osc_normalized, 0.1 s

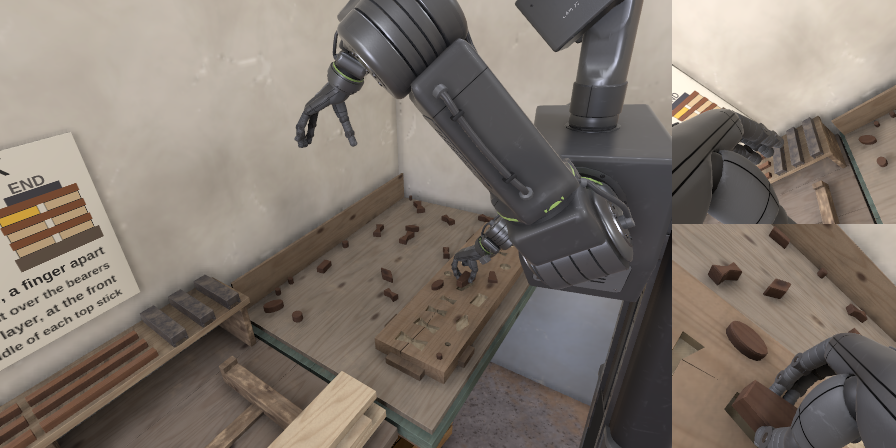R 269 -329 88, 1 2 -100, 94 -35 0, 22, tips 13 20 104, 20 54 105, 5 56 105, -8 35 47, -18 35 43. L 485 5 608, 0 0 -100, -100 0 0, 81, tips 13 10 103, 18 -89 104, 3 -90 105, -11 -90 102, -24 -88 86. Base. Camera 124 681 837, 42 -77 -47, -90 -42 -11

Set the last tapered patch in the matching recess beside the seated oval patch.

[-0.002, 0.006, -0.020, -0.006, 0.004, -0.014, 0.82, 0.000, 0.000, 0.000, 0.000, 0.000, 0.000, 0.000, 0.000, 0.000, 0.000, 0.000, 0.000, 0.000, 0.000, 0.000, 0.000, 0.000, 0.000, 0.000, 0.000, 0.000, -1.00, 0.000, 0.000, 0.000, 0.000, 0.000, 0.000, 0.000, 0.000, 0.000, 0.000, 0.000, 0.000, 0.000, 0.000, 0.000, 0.000, 0.000, 0.000]
